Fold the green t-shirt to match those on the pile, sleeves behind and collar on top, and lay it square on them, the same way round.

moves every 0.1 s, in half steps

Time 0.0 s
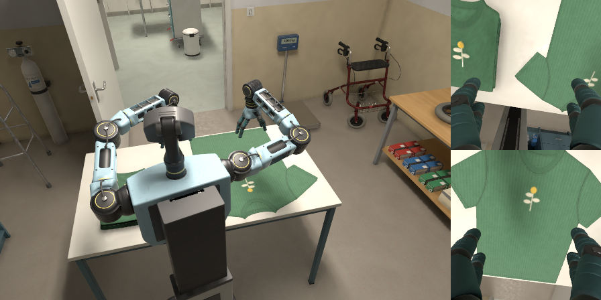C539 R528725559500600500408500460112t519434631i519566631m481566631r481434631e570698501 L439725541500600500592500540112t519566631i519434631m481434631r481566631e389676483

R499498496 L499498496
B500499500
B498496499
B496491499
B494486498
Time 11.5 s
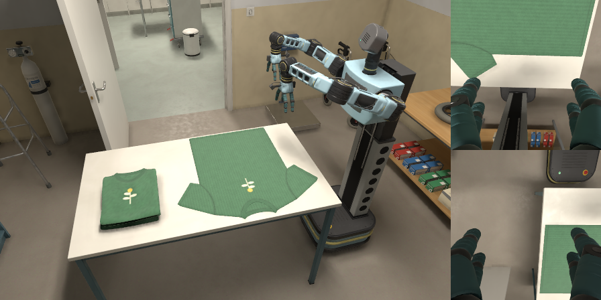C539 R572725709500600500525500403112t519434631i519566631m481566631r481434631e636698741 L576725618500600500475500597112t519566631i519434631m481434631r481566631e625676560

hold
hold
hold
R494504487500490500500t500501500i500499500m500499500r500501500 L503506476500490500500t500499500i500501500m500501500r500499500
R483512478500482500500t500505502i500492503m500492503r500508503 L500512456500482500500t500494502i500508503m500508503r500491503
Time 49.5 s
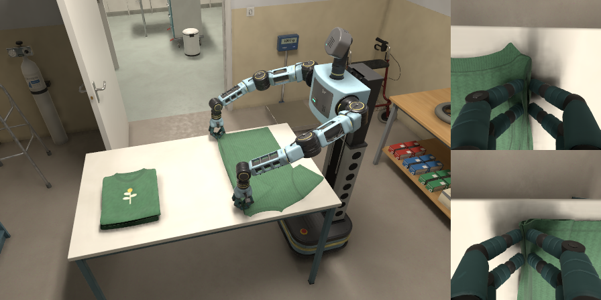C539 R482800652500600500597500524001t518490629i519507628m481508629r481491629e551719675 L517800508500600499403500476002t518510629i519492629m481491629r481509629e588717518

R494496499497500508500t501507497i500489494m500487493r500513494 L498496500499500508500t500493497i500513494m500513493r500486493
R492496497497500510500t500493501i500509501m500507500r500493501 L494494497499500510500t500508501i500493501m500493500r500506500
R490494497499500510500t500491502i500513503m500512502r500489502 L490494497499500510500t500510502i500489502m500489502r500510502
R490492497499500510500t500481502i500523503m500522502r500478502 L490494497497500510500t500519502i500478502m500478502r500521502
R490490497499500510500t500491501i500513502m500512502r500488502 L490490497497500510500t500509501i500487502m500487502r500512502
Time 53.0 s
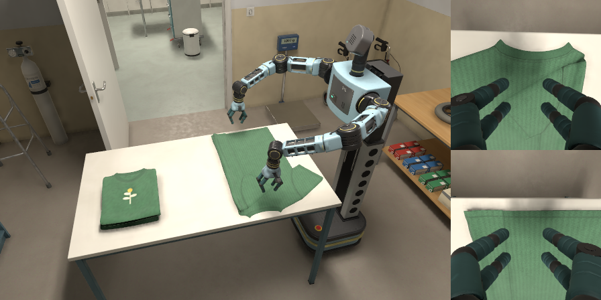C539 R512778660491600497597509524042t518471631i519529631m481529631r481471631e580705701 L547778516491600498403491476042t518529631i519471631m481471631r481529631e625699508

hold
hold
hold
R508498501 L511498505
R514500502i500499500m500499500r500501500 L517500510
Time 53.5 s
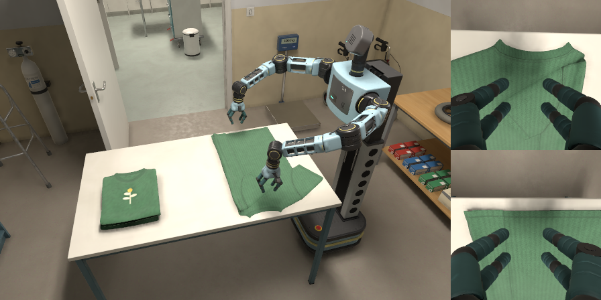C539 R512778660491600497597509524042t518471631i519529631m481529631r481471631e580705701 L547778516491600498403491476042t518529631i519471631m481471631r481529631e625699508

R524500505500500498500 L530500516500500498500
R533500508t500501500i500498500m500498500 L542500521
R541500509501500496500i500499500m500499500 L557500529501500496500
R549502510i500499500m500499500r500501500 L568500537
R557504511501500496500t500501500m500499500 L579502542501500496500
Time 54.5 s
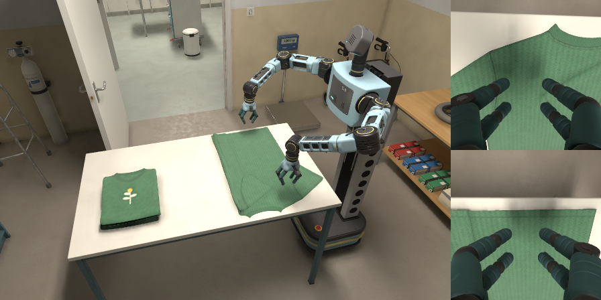C539 R532781664495600499597505524034t518475631i519525631m481524631r481475631e588705715 L575780531495600498403494476041t518528631i519472631m481472631r481528631e640696497

R573520515501500496500 L607516564
R571522515501498496500e526500530 L607518562503500494500
R567526515e525502525 L603524561
R563530514501500496500e522502521 L599530559e519528492
R559536512501500496500 L592538556501500496500e509534495
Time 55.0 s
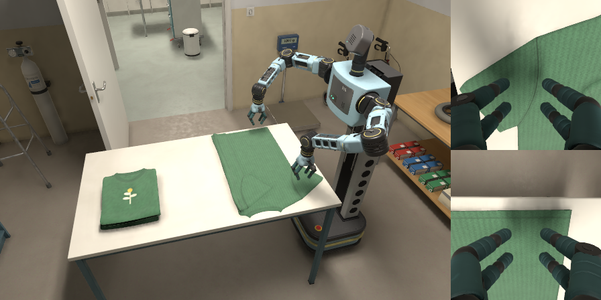C539 R546786667497600499597503525036t518474631i519526631m481526631r481474631e595705722 L596784544497600499403497476041t518528631i519472631m481472631r481528631e645697495

R555540513 L584544551
R547540510 L577544546
R541538509500500498500 L569544541502500498500
R535534509 L558540536e500538502
R530530506 L549536530502500498500e498536504
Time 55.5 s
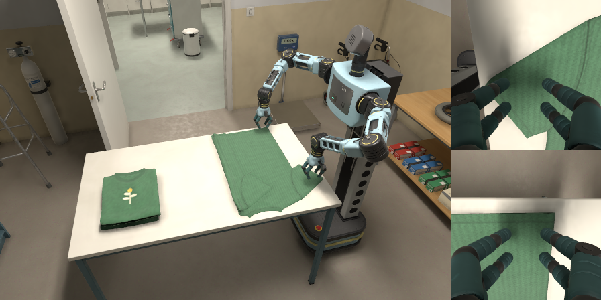C539 R555794669499600499597501525036t518474631i519526631m481526631r481474631e598707725 L611793553498600499403498476041t518528631i519472631m481472631r481528631e646704494

R524524505 L537528523e498530504
R516518502 L526520517
L515512510
R506504501
L504500501
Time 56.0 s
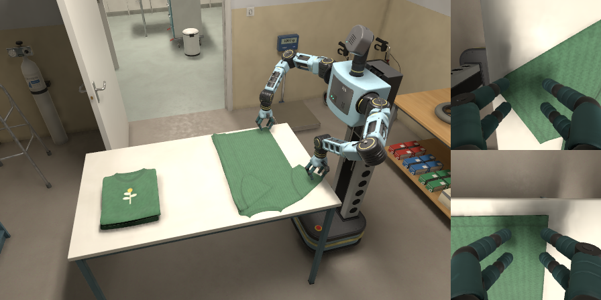C539 R558798670499600499597501524036t518474631i519526631m481526631r481474631e599708725 L616798556499600499403499476041t518528631i519472631m481472631r481528631e645708495

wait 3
L502500500
hold
R502502500 L502504500
R502506500 L502508500
R502514500 L500514500
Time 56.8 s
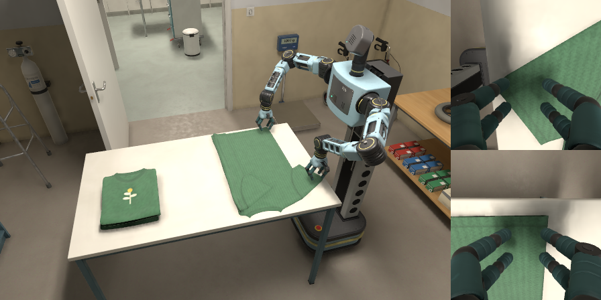C539 R558798670499600499597501524036t518474631i519526631m481526631r481474631e599708725 L616798556499600499403499476041t518528631i519472631m481472631r481528631e645708495

R502520500502500498500 L500520500
R502524500 L500524498500500498500
R502524500 L502526498
R502520498500502500500 L500522498
R500514500 L502516500
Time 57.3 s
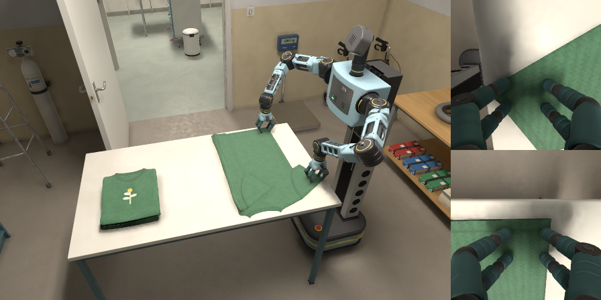C539 R558803670500600500597500524036t518474631i519526631m481526631r481474631e597709723 L616803556500600500403500476040t518528631i519472631m481472631r481528631e644710496

R502508500
Lt500499500
R500504500t500505499i500492499m500492499r500507499 L498506500t500495499i500507499m500507499r500493499
R498504500t500511498i500483496m500483496r500516496 Lt500489497i500515496m500515496r500484496
R496502499t500518494i500473490m500473490r500527490 L496506499t500482494i500526491m500526491r500473491
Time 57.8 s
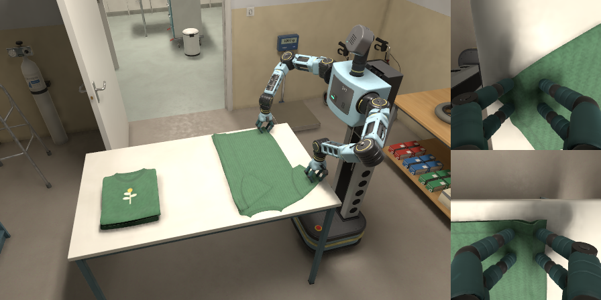C539 R558804669500600500597500524020t518481629i519517629m481517629r481483629e597710723 L615803556500600500403500476025t518521629i519480629m481480629r481520629e643711496

Rt500521492i500470486m500470486r500530486 L496506498t500478491i500532485m500532485r500467485
R498500498t500514495i500481491m500481491r500520491 L496502498t500484495i500523490m500523490r500476490
R498498498t500506499i500493498m500490497r500510497 L496498498t500492499i500509497m500512496r500488496
R496498498t500503501i500496500m500494499r500506499 L496498498t500495500i500505499m500508498r500492498
L496500498t500496500i500505499m500508498r500493498
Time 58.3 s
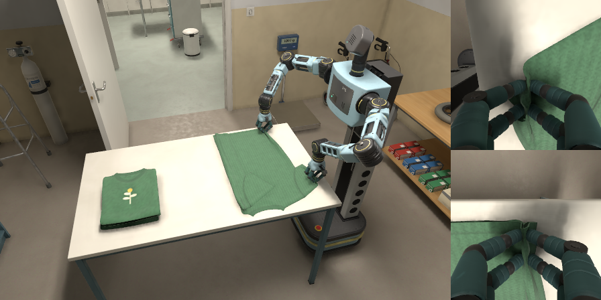C539 R557804669500600500597500524002t518489628i519507627m481508627r481491627e596710722 L614804556500600500403500476001t518510627i519493626m481491627r481508627e643711496

R496500499t500503500m500494499 L496500499t500497500i500504500m500506499r500494499
R496500499t500505499i500494498m500493498r500508498 L494500499t500496500i500506499m500508498r500492498
R496500499 Lt500494498i500509497m500510496r500490496
R496500498t500506498i500491497m500490496r500511496 L494502497t500491497i500512495m500514494r500487494
R496500498t500509496i500487494m500486493r500515493 Lt500490496i500514494m500516493r500484493
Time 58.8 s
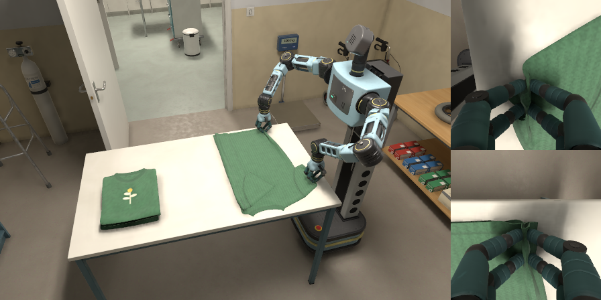C539 R556804669500600500597500524001t518490629i519508628m481509628r481492628e596710722 L613804556500600500403500476001t518510629i519493627m481492628r481508628e642711497

R496500498t500512495i500483492m500482491r500518491 L494502497t500487494i500517491m500519490r500481490
R496500498t500518491i500474484m500473483r500527483 L494502497t500482490i500525484m500527483r500473483
R494500499t500519490i500473483m500472482r500528482 L492502497t500481490i500526483m500528482r500472482
Ri500473482m500471481r500528481
Lr500472481
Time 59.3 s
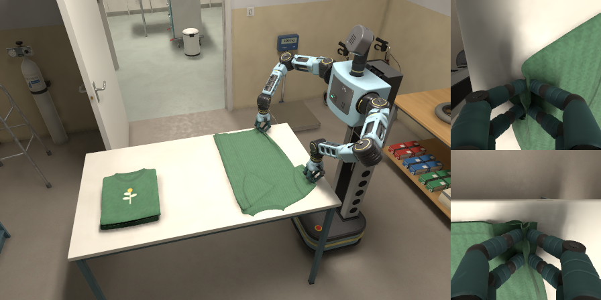C539 R555804669500600500597500524000t518490629i519507628m481508628r481492628e595710721 L612804555500600500403500476000t518510629i519493627m481492628r481508628e642711497

hold
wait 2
R500496500 L502490500
R500492500 L500476500
R500486500 L498462500i500526483
R500484500 L496454499
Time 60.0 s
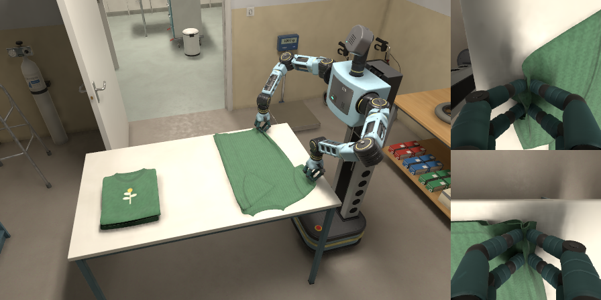C539 R554802669500600500597500524000t518490629i519507628m481508628r481492628e595710722 L611800555500600500403500476000t518510629i519493627m481492628r481508628e643709496

R500482500 L492448497
R498482500 L488444497e505468495
R496480498 L480440495
R494480497 L472436494
R492478497 L465434491
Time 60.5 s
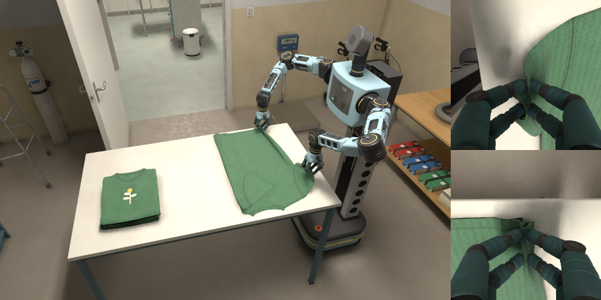C539 R553799668500600500597500524000t518490629i519507628m481508628r481492628e596709722 L607788554500600500403500476000t518510629i519493627m481492628r481508628e644704495

R490478497 L457432489
R488478497 L447434485
R486480496 L438438484
R482480496 L428442481
R480482495 L420448480
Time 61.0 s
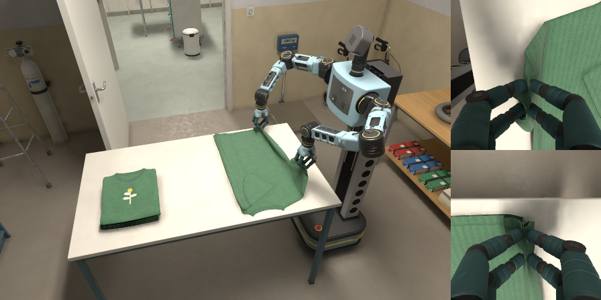C539 R550795668500600500597500524000t518490629i519507628m481508628r481492628e595708722 L595775551500600500403500476000t518510629i519493627m481492628r481508628e643698496

R479484493 L412456479
R479486493e484492484 L406464478e457482525
R477488493 L402476475
R477490493 L400486475
R475494493 L401498473
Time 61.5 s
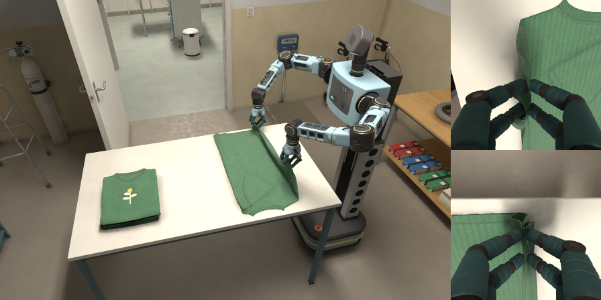C539 R545792666500600500597500524000t518490629i519507628m481508628r481492628e592707719 L575769547501600500403501476000t518510629i519493627m481492628r481508628e635696500

R477496493 L403510474
R476500495 L404520476
R478502495 L410532477
R480504495 L418540479
R484506496 L428548481
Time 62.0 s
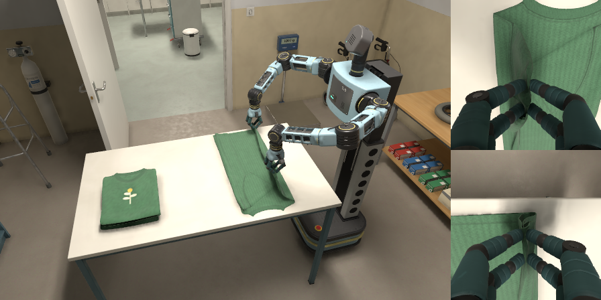C539 R540793665500600500597500524000t518490629i519507628m481508628r481492628e590707716 L556774542501600500403501476000t518510629i519493627m481492628r481508628e623699509

R487508494 L438554482
R489508495 L446558483
R490510497 L455560486
R492510497 L463560489
R494510497 L473558493
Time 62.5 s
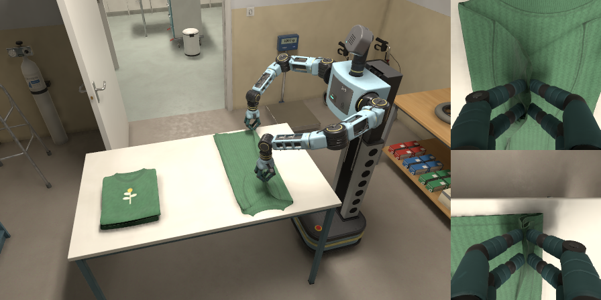C539 R537795665500600500597500524000t518490629i519507628m481508628r481492628e588708714 L545786539501600500403501476000t518510629i519493627m481492628r481508628e616707518

R496508498 L481556494
R498508500 L489552495
R500508500 L492548497
R500506500 L496542498
R502504498 L498534500
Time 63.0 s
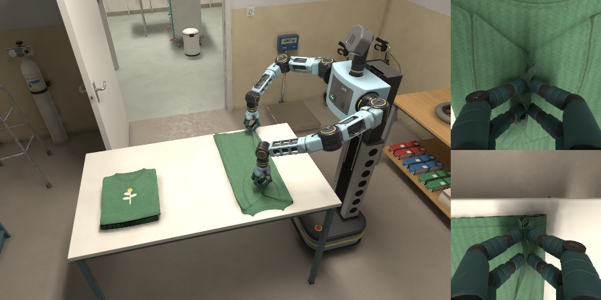C539 R537797665500600500597500524000t518490629i519507628m481508628r481492628e587709713 L542796538501600500403501476000t518510629i519493627m481492628r481508628e613714525

R502502498 L502522498
hold
R502500500 L504504499
hold
hold
hold
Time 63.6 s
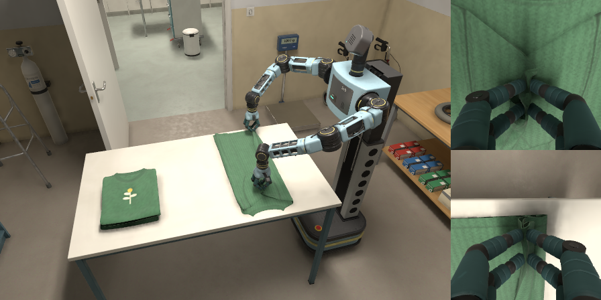C539 R537797664500600500597500524000t518490629i519507628m481508628r481492628e587710713 L542798538500600500403500476000t518510629i519493627m481492628r481508628e613715526

hold
hold
L502498498
hold
L502500500
L502500500
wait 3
R498500498t500517491i500475485m500474484r500526484 L500500498t501483491i500524485m500526484r500474484
R494502497t500508497i500488495m500487494r500513494 L496500498t500492497i500511495m500513494r500487494
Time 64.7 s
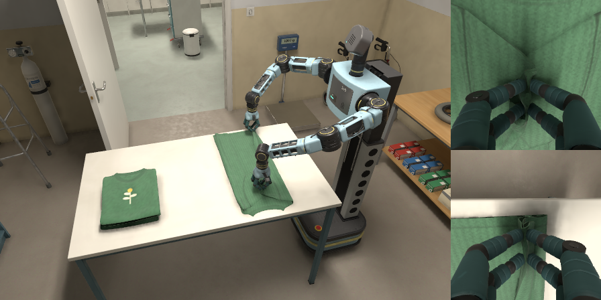C539 R537797664500600500597500524000t518490629i519507628m481508628r481492628e587710712 L541799538500600500403500476000t518510629i519493627m481492628r481508628e612716527

R490504497t500496501i500505502m500504501r500496501 L492500497500500502500t500504501i500495502m500496501r500504501
R488504497t500489502i500513503m500512503r500488503 L488500497499500504500t500511503i500486504m500488503r500512503
R486504496t500488502i500516503m500514503r500486503 L486498496499500506500t500512502i500484504m500486503r500514503
R485504494m500513502r500488502 L485498494499500508500m500488502r500512502
R481504492t500495501 L483498494497500510500t500505500i500493501m500493501
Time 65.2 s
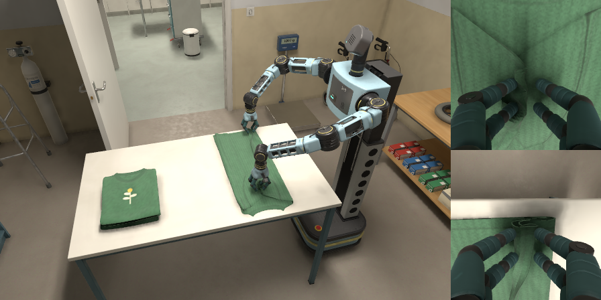C539 R534798664500600500597500524025t518479631i519520631m481520631r481480631e586711710 L539799538498600499403498476025t518521631i519480631m481480631r481520631e611716529

R477502491m500503500 L479498493497500512500i500497500
R473502493t500499500 L475498493496500514500
R469500492 L471496492496500516500
R467500492 L469496492496500518500
R465498490 L469496490496500518500
